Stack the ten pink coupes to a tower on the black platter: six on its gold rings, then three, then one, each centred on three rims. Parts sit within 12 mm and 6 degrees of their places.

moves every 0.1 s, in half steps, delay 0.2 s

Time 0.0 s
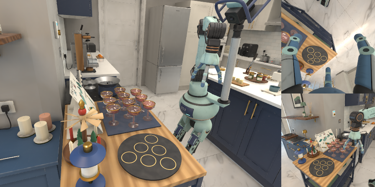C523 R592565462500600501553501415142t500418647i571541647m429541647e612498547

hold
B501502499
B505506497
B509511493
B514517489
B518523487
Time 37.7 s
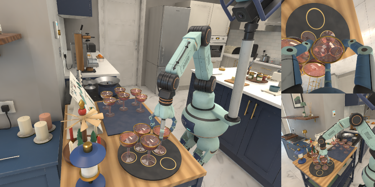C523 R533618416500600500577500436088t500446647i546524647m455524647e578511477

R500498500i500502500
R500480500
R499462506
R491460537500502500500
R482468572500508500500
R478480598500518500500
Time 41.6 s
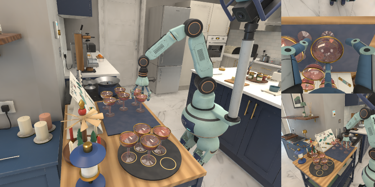C523 R509618517500600500485500401098t500443647i550529647m450529647e578502513

Rt500492500i490494500m510494500
Rt500500499i497499500m502499500
Rt500507499i493497499m507497499
Rt500515498i488494498m512494498
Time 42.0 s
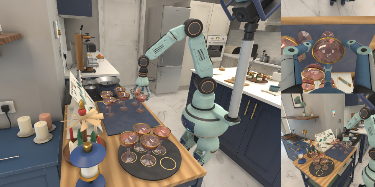C523 R509618517500600500485500401081t500448647i541523647m459523647e578502513

Rt500513498i485492497m515492497
R500490500i485491497
R500470498
R511460480
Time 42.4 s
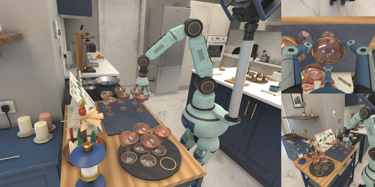C523 R509617517500600500485500401078t500453646i541524647m459524647e579501513

R527466447
R540474421
R545482410
R547488409498500500500
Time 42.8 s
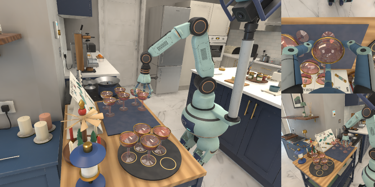C523 R514610507500600501485501401078t500453646i540524647m459524647e587498510

R548490405
R548490405
R548490405
R546492406
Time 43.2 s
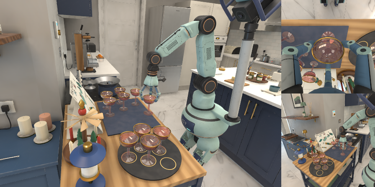C523 R525607486499600501485501401078t500453646i540524647m459524647e595496508

R546492404
R546490402499502498500
R545490402
R543492401
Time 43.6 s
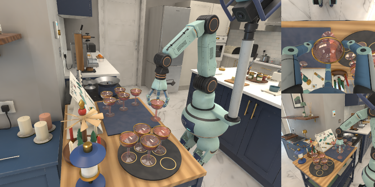C523 R536605463500600501484501401078t500453646i540524647m459524647e597496506

R541492401t500511499i485493497m515492497
R539492400
R537492398
R533494399
